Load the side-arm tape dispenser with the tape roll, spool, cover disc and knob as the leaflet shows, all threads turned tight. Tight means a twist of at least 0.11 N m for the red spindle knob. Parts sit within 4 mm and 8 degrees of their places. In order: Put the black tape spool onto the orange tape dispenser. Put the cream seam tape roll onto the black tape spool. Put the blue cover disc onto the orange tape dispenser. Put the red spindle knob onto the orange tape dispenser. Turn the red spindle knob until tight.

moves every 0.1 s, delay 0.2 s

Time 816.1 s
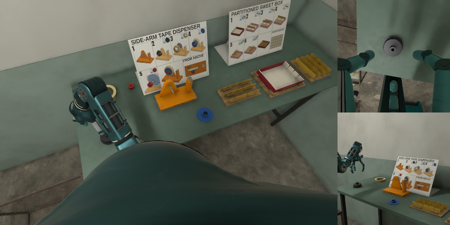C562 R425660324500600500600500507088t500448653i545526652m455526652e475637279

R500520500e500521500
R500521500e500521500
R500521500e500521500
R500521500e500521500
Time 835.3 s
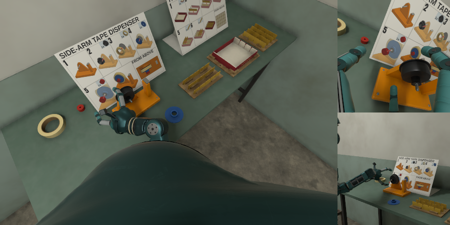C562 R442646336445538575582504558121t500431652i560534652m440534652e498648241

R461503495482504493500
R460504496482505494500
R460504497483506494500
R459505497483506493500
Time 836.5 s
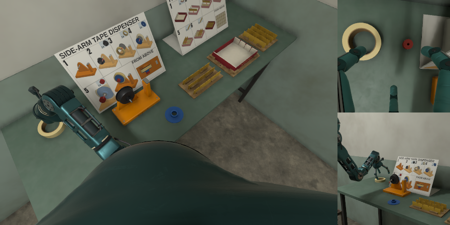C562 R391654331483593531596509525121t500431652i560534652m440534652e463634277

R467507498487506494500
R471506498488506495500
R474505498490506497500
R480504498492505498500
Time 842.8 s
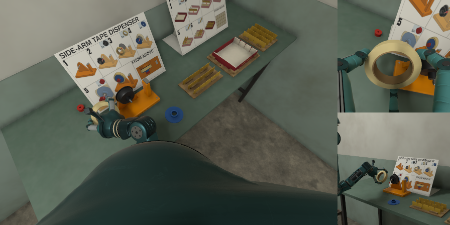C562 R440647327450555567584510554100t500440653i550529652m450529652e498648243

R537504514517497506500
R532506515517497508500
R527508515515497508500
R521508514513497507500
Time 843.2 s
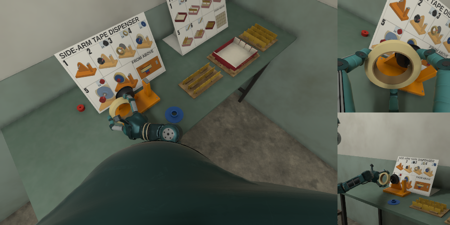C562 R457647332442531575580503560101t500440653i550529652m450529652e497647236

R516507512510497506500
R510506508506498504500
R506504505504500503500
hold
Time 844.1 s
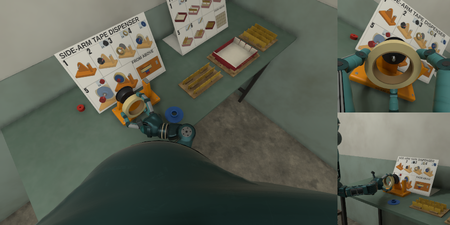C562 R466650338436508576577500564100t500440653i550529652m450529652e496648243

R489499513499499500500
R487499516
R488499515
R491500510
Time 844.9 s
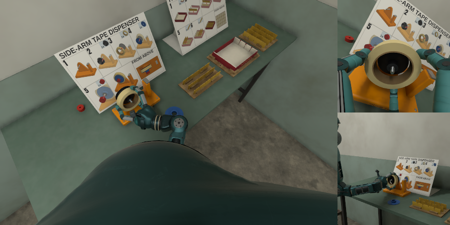C562 R459650346435509576576500565100t500440653i550529652m450529652e498648249

R498502504502500501500
R497501504502500501500
R498501503501500501500
hold
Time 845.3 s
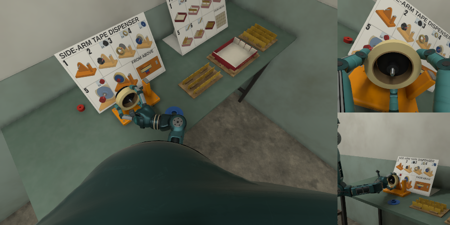C562 R458650348435507576576500565101t500440652i550529652m450529652e498648251

hold
R499500501500500501500
R498500502501500501500i467482494
R497500504503500502500
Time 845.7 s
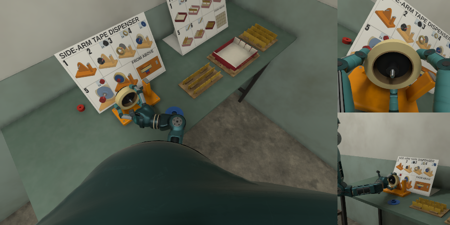C562 R458651348435505576576500565102t500439652i550529652m449529652e498648251

R496500505503500502500
R496500504
R496500503501500501500
R497500503
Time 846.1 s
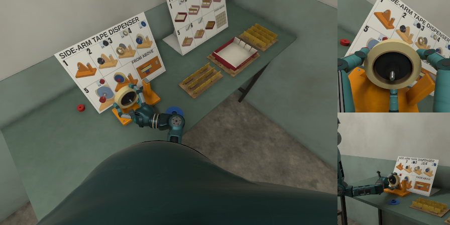C562 R456651350435501576576500565102t500439652i550529652m449529652e498648252

hold
R499499501
hold
hold
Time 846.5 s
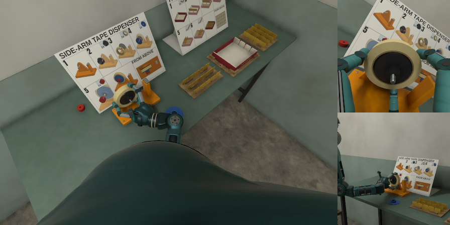C562 R455651351435500576576500565102t500439652i550529652m449529652e498648253

R500500501501500499500t500519499i475486497m526485497
R500500501501500498500t500507500i491495500m509495500
Rt500499500i501500500m499500500
R500500500t500499500
Rt500498500i501501500m499501500
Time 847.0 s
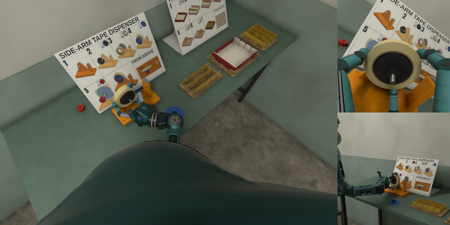C562 R455651351435500576576498565104t500438652i550529652m448530652e498648253

Rt500498500i502501500m499501500
Rt500495500i506503500m496502500
Rt500497500m496503500
Rt500499500m497502500
Rm499500500
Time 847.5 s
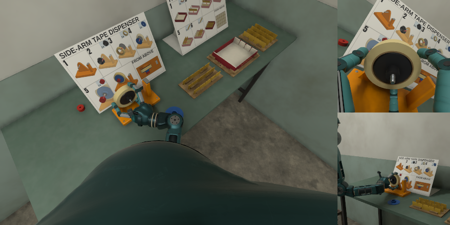C562 R455651351435500576576498565110t500434652i553531652m445532652e498648253

R500500499i501501500m499500500
R502500497t500496500i504502500m496502500
R505500495
R508499491t500497500
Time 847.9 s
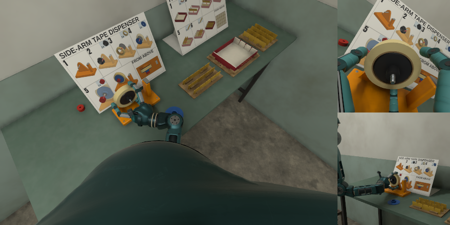C562 R455651351435501576576498565116t500433652i557533652m442533652e498648253

R511498487500501500500t500506500i497498500m503498500
R514496484498502499500t500512500i491495500m509495500
R517493484496503499500t500513500i489494500m511494500
R518491486493505500500i489494500m511494500
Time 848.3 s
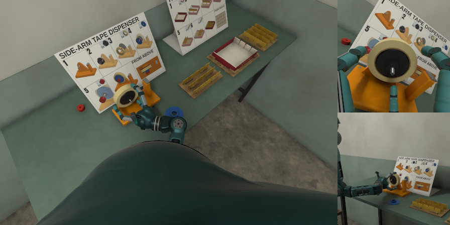C562 R459650346436501577577498564119t500433652i559534652m441534652e498648249

R517489489490508500500i489494500m511494500
R515488493487509499500t500503500i489494500m511494500
R514489496485509500500t500504500i490494500m511494500
R513492499484510501500t500507500i490494500m510494500
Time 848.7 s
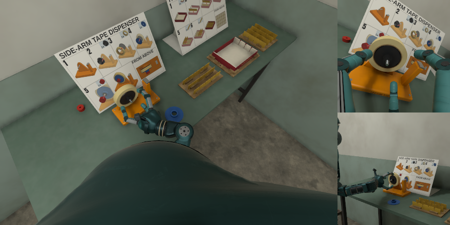C562 R467646341443512581582505557091t500444652i545526652m454526652e496648242

R513495501484510500500t500509500i490494500m510494500
R513498502485510500500t500512500i491495500m510495500
R513500502485510501500t500512500i496497500m504498500
R512502501485511501500t500512500i496498500m504498500
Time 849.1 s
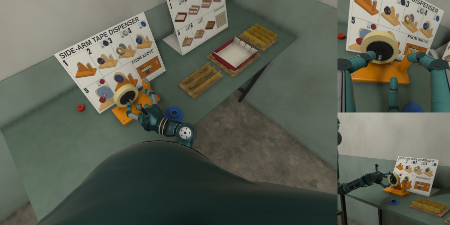C562 R473644340455532583589517542067t500452652i533519652m466519652e495648239

R512503501485511501500t500502499i496498499m504498499
R512504501485511501500t500508497i485491495m515491495
R513505502485511501500t500503500i499500500m501500500
R513506502485511501500t500508499i494496498m506496498
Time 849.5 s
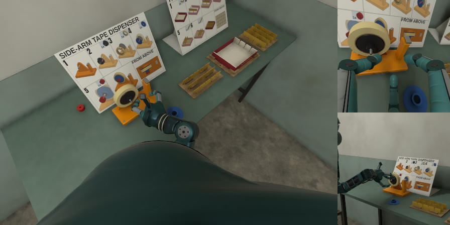C562 R479645341467550580594526522051t500463652i528516652m472516652e496648241

R513506502485511501500t500498502i507504503m493504503
R513506502485511501500t500499501
R513506502485511501500
R513506502485512501500
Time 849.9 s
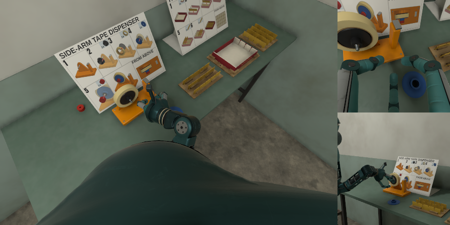C562 R485648341479567572595530500042t500468652i524514651m476514651e497648244

R513506502485512501500
R513506502485511501500
R513505502485511501500
R513505502485511501500
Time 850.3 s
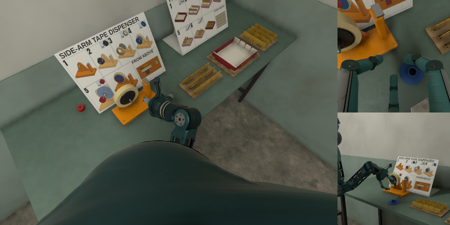C562 R491651342489581558593529477049t500467652i528516653m472516653e499648251

R513506502485511501500
R512506502485511501500
R512506502485512501500
R513506502485512501500
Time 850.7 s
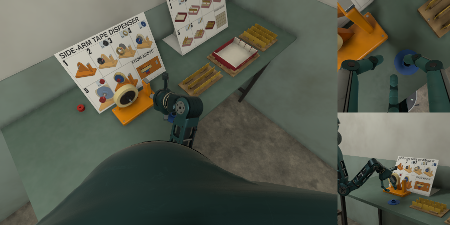C562 R497654342495592539587523456049t500467652i528516653m472516653e501647260

R513506502485511500500
R512505502486511500500
R511505502487511500500
R509504502489509500500
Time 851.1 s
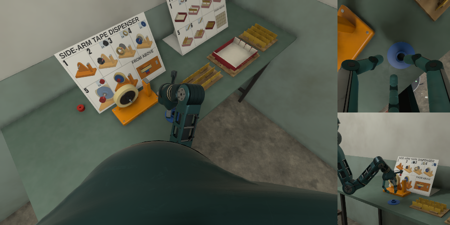C562 R502657342499598518577512438049t500467652i528516653m472516653e504644270

R507503502491507500500
R505502501494505500500
R504501500496503500500
hold
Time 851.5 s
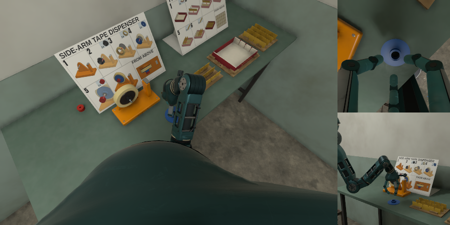C562 R506659343500600503568502427049t500467652i528516653m472516653e505642277

hold
hold
R500506500
R500514500
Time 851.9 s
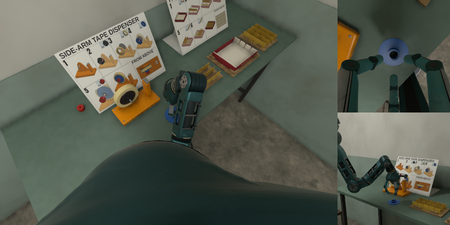C562 R507659342500600500567500426049t500467652i528516653m472516653e506641278

R500521500
R500525500
R500523500
R500519500
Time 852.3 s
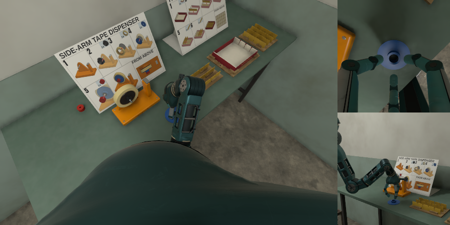C562 R507666342500600500567500426049t500467652i528516653m472516653e505642275

R500512500
R500506500
hold
R500501500
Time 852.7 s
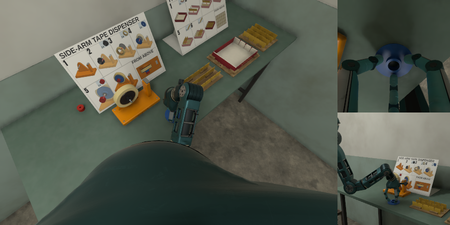C562 R507673343500600500567500426049t500467652i528516653m472516653e504644272

Rt500502500i497498499m503498499
Rt500505500i495497499m505497499
Ri495497500m505497500
Rt500504500i496498500m504498500
Rt500504500i496498500m504498500
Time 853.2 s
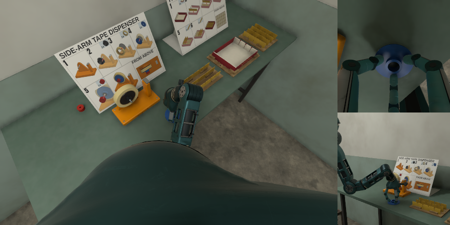C562 R507673343500600500567500426044t500469652i526515652m474515652e504644271

Rt500504500i496497500m504498500
Rt500504500i496498500m504498500
Rt500505500i499500500m499500500
Rt500504498i493496497m506496497
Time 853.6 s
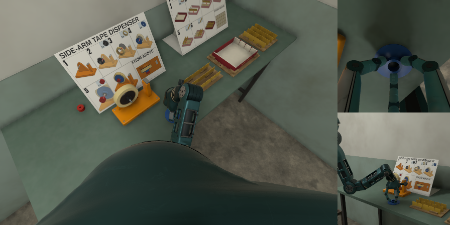C562 R507673343500600500567500426034t500474652i521512652m478512652e504644271

Rt500513494i482490491m518490491
Rt500520489i472484483m528484483
Rt500522489i471484482m529484482
hold
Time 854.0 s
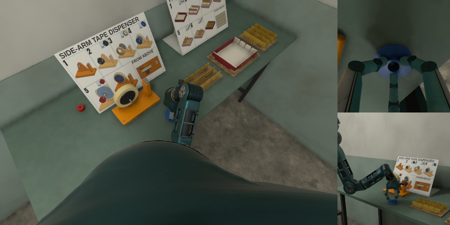C562 R507673343500600500567500426030t500477652i520511652m480512652e504644271

Ri472484482
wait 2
R500496500
R500492500
R500488500501499499500
R500486500502497499500
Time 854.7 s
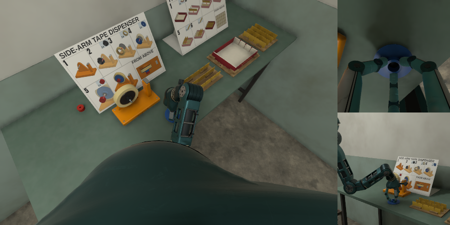C562 R507672343500600500567500426029t500477651i519511652m480511652e504644272

R499484499504495499500
R498483498506493500500
R495484497508490499500
R494487496510487499500
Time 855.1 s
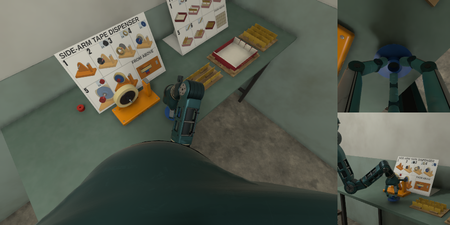C562 R507666342501600505571503430029t500477651i519511652m480511652e504643273

R492490495511486499500
R491491495511486499500
R489492495511486499500
R489493494512485499500
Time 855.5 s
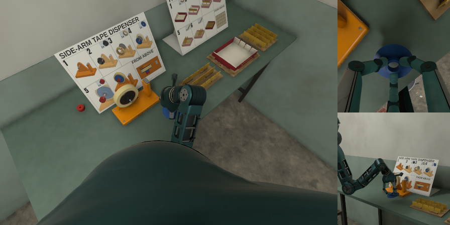C562 R504660341500598520583511446029t500477651i519511652m480511652e504644269

R488493493512486499500
R488493493512486499500
R487493494512486499500
R487494493513487499500
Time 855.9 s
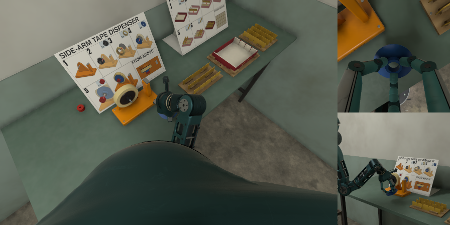C562 R499657339496593537593517467029t500477651i519511652m480511652e502646262

R487495493513487499500
R488495493513487500500
R488495494512487500500
R488496494513486500500
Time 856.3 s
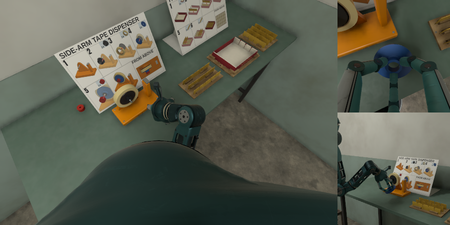C562 R493654337489584553598519490029t500477651i519511652m480511652e500647254

R488497493513486500500
R489497493513487500500
R489497494513487500500
R489498494513487501500
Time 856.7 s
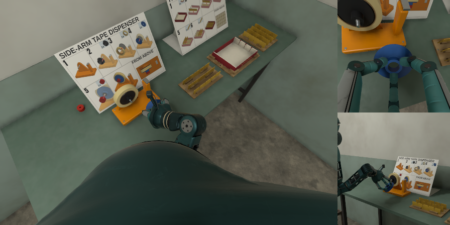C562 R487652334477572565597519514029t500477651i519511652m480511652e498648247

R489499495513487501500
R489499495513487501500
R489498495513487501500
R489498494513487501500
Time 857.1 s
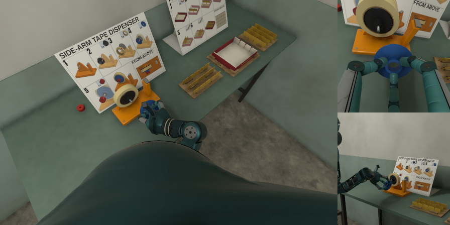C562 R482651332463558572592514536029t500477651i519511652m480511652e496648242

R490499494512487501500
R491499495512488501500m528485483
R492499497510490501500m528485483
R493500497508492500500m528485483
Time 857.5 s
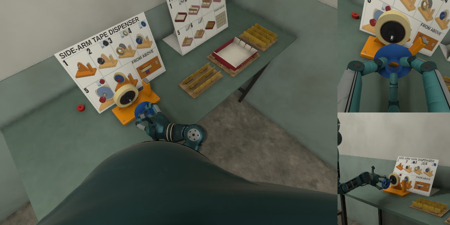C562 R477650329448543573583507555029t500477651i519511652m480511652e495648241

R495500498506495500500i471485482m528485483
R497500499504497500500i471485482m528485483
Ri471485482m528485483
R500499500500499500500i471485481m528485482
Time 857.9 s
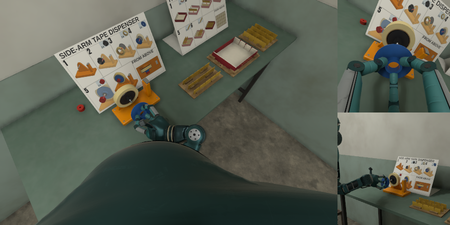C562 R474649328440535572577500564029t500477651i519511652m480511652e495648241

Ri471485481m528485482
R500500500i471485482m528485483
R499500501i471485482m528485483
R494501507502500502500i471485482m528485483
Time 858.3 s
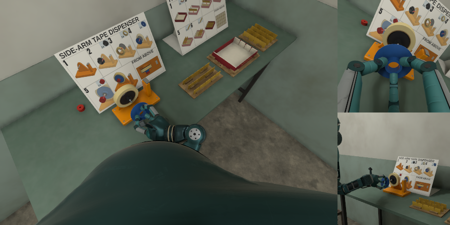C562 R474649328439534572576500565029t500477651i519511652m480511652e495648241

R488501515504500504500i471485482m528485483
R481501523506500505500i471485482m528485483
R477500527507500506500i471485482m528485483
R480500523505500504500i471485482m528485483
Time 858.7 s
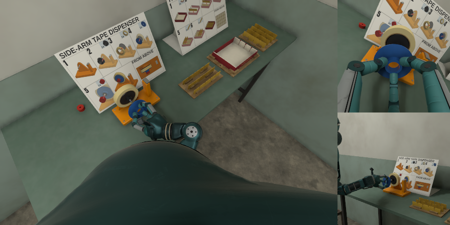C562 R470649333438529573576500565029t500477651i519511652m480511652e496648242

R486500515503500502500i471485482m528485483
R492500509i471485482m528485483
R496501505i471485482m528485483
R498502503i471485482m528485483
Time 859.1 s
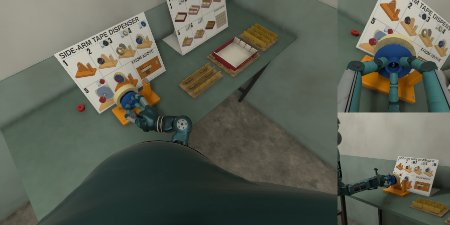C562 R463649342437521574576500565029t500477651i519511652m480511652e498648246

R499503502501500501500i471485482m528485483
R498503502503500503500i471485482m528485483
R498503502505500504500i471485482m528485483
R498503502506500505500i471485482m528485483
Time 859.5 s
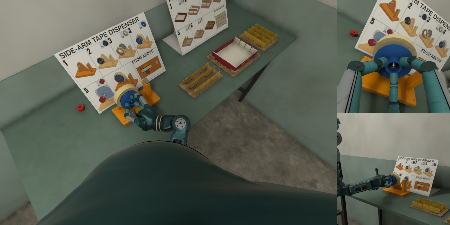C562 R462650343436519575576500565029t500477651i519511652m481511652e498648247

R498502502505500505500i471485481m528485483
R499501501503500503500i471485481m528485483
Ri471485482m528485483
Ri471485482m528485483
